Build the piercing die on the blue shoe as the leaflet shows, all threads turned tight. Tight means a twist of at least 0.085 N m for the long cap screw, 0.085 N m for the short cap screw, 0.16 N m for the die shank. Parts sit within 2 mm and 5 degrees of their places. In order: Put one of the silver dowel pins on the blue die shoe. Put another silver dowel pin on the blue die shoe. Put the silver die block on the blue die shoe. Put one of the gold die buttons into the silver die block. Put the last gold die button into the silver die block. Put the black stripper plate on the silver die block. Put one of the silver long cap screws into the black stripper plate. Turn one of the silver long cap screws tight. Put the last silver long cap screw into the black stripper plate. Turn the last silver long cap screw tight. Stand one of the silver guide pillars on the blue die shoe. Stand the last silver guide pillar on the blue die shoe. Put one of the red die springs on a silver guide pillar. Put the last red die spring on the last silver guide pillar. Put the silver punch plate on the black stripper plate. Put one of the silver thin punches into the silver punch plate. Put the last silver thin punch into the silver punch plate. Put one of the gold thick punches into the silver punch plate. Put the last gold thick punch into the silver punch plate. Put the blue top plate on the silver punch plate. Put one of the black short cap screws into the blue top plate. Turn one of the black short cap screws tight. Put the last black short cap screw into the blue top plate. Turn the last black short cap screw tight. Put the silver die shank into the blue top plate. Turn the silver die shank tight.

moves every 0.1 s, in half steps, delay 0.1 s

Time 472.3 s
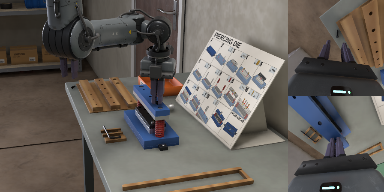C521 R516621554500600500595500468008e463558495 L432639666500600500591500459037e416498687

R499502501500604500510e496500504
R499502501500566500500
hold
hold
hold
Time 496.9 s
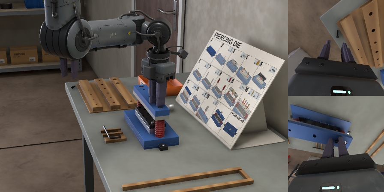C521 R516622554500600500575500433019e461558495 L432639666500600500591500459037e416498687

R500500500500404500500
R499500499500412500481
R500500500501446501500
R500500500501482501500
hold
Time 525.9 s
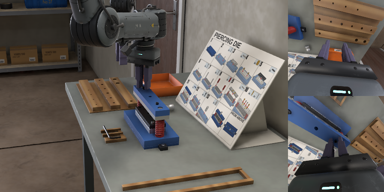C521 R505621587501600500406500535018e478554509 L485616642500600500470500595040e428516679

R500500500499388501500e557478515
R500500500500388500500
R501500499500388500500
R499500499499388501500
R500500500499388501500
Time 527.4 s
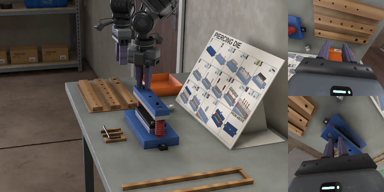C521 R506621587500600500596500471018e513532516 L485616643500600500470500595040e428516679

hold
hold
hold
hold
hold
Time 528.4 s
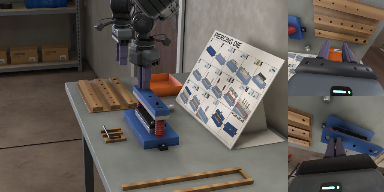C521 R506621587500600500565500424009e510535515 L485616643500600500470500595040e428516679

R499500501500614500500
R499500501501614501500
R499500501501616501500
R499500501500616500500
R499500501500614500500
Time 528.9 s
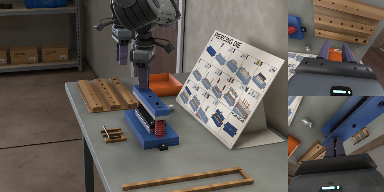C521 R506621587500600500454500411009e499544513 L485616643500600500470500595040e428516679

R499500501500614500500
R498500504501614501500e428534493
R498500504501614501500
R499500501500614500500
R500500503500614500500
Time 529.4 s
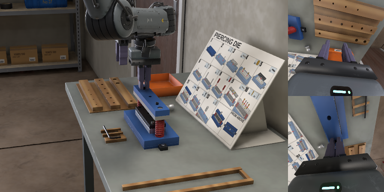C521 R506621587500600500401500488009e485551511 L485616642500600500470500595040e428516679

R500500503500614500500
R500500503501616499500
R500500503501614499500
R500500503501614499500
R500500503500614500500
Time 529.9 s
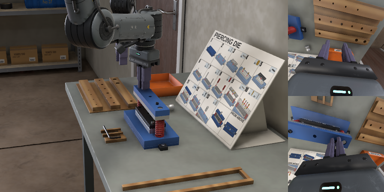C521 R506621587500600500442500581009e473555507 L485616642500600500470500595040e428516679

R501500501500614500500
R501500501500614500500
R500500500501614499500
R500500500501614499500
R500500500500614500500
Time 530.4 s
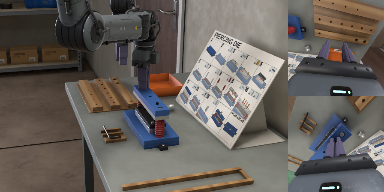C521 R506621587500600500545500589009e468556505 L485616643500600500470500595040e428516679

R500500500500614500500
R500500500500612500500
R500500500500612500500
R500500500500612500500
R499500499499612501500e497496514
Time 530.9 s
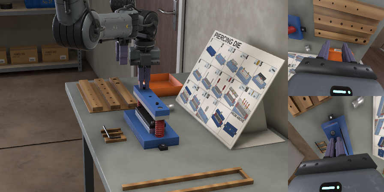C521 R506621587500600500600500502009e466556507 L485616643500600500470500595040e428516679

R499500499499612501500e498498507
R499500499500604500510e500500503
R499500499500566500500
hold
hold
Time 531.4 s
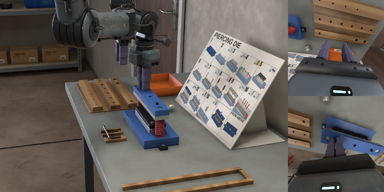C521 R506622587500600500569500428009e465555510 L485616643500600500470500595040e428516679

hold
R500500500500500500500
R501500501500492500500
R500500500500452500500
R500500500500410500500
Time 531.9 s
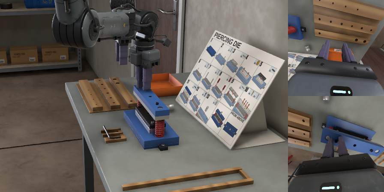C521 R506622587500600500574500433019e465555510 L485616643500600500470500595040e428516679

R500500500500390500500
R500498500500386500500
R500498500500388500500
R501500499500388500500
R501500499501388501500
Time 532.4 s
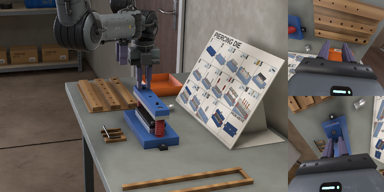C521 R506621587501600500595499530019e467556506 L485616643500600500470500595040e428516679

R500500500501388501500
R499500501500388500500
R500500503500388500500
R501500501499388501500
R500500500499388501500
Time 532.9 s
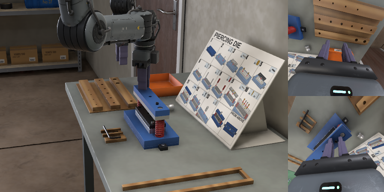C521 R506621587501600500519500598019e469556505 L485616643500600500470500595040e428516679

R500500500501388501500
R500500500501386501500
R500500500500386500500
R501500501500388500500
R500500500499388501500
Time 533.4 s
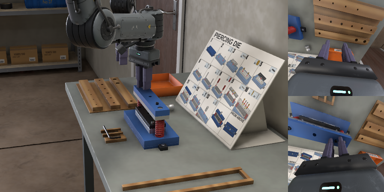C521 R506621587500600501422500563019e474555507 L485616643500600500470500595040e428516679

R500498500499388501500e542484519
R500500500500388500500
R501500499500388500500
R500500500500388500500
R499500501500388500500
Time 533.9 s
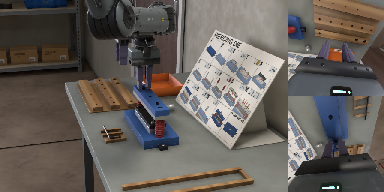C521 R506621587500600501413501451019e489549511 L485616643500600500470500595040e428516679

R500500500499388501500
R501500499499388501500
R501500501500388500500
R500500500500388500500
R500500500500388500500
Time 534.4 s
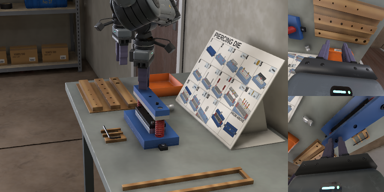C521 R506621587500600500490500400019e501543513 L485616643500600500470500595040e428516679

R500500500500388500500
R500500500499386501500
R500500500499386501500
R499500501501388501500
R499500501501396501482
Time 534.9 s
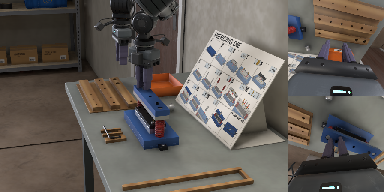C521 R506622587500600500583500444019e511535516 L485616643500600500470500595040e428516679

R500500500500436500500
R500498500500478500500
R499500499
R500500500500500500500
hold
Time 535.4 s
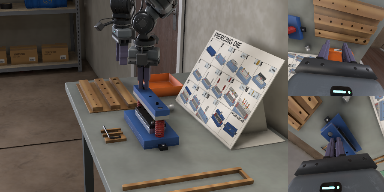C521 R506621587500600500598500481008e514531517 L485616643500600500470500595040e428516679

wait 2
R499500501500548500500
R499500501500596500500
R499500501500612500500
R499500501501614501500
R499502501501614501500e465534486
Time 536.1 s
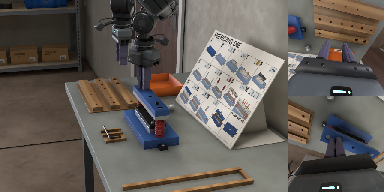C521 R506622587500600499573499431008e511535516 L485616643500600500470500595040e428516679

R499502501500614500500
R499502501500616500500
R499502501500616500500
R499502501500614500500
R499502501501614501500
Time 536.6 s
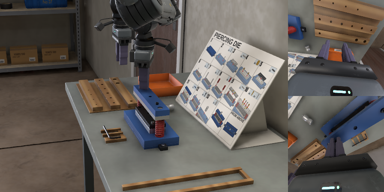C521 R506622587500600500474500403008e501543513 L485616642500600500470500595040e428516679

R499502501501616501500e447530492
R497502503500616500500
R500502503500614500500
R500502503501614501500
R500502503500616500500
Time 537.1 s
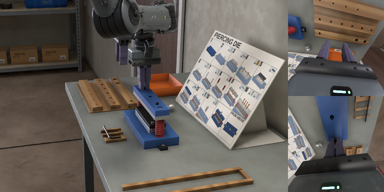C521 R506622587500600500403500477008e487550512 L485616642500600500470500595040e428516679

R500502503501616499500
R500502503501614499500
R500502503503614500500
R500502503501616501500
R501502501500616500500
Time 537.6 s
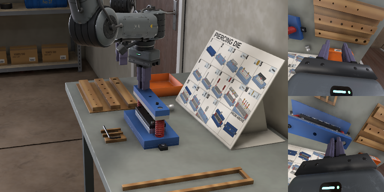C521 R506622587500600500434500575008e475555508 L485616642500600500470500595040e428516679

R501502501501614499500
R500502500501614499500
R500502500500614500500
R500502500500616500500
R500502500500616500500
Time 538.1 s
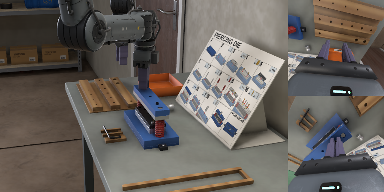C521 R506622587500600500534500594008e469556505 L485616643500600500470500595040e428516679

R500502500500614500500
R500502500500614500500
R500502500500614500500
R500502500500614500500e494498508
R500502500500614500500
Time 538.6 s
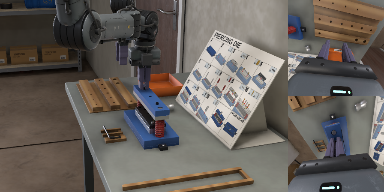C521 R506622587500600500599500514008e466556507 L485616643500600500470500595040e428516679

R499502499500614500500
R499502499500604500510e495498510
R499502499500564500500
R499502499500524500500
hold
